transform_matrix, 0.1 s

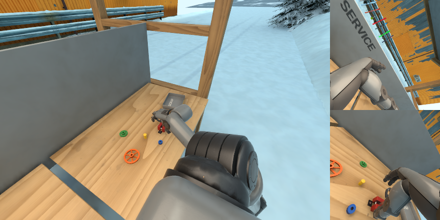R 358 -517 159, 17 -19 -97, 96 -18 21, 78, tips 16 -1 124, 28 94 125, 6 94 125, -13 40 66. L 532 321 628, 31 -95 10, -92 -27 30, 96, tips 17 13 122, 29 -106 123, 6 -107 125, -18 -107 121. Base. Head -62 41. Camera 89 -73 706, 36 -67 -65, -88 -47 0
right matrix: 0.217 0.961 0.171 0.358 0.964 -0.183 -0.190 -0.517 -0.152 0.207 -0.967 0.159; gripper: 0.078; thumb: 0.016 -0.001 0.124; index: 0.028 0.094 0.125; middle: 0.006 0.094 0.125; ring: -0.013 0.040 0.066
left matrix: 0.256 -0.916 0.309 0.532 0.181 -0.269 -0.946 0.321 0.950 0.298 0.097 0.628; gripper: 0.096; thumb: 0.017 0.013 0.122; index: 0.029 -0.106 0.123; middle: 0.006 -0.107 0.125; ring: -0.018 -0.107 0.121
base: 0.000 0.000 0.000
head: -1.077 0.707

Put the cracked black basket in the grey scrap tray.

right matrix: 0.278 0.954 0.112 0.370 0.956 -0.263 -0.129 -0.549 -0.094 0.143 -0.985 0.188; gripper: 0.079; index: 0.028 0.095 0.125
left matrix: 0.256 -0.916 0.309 0.533 0.180 -0.269 -0.946 0.320 0.950 0.298 0.096 0.628
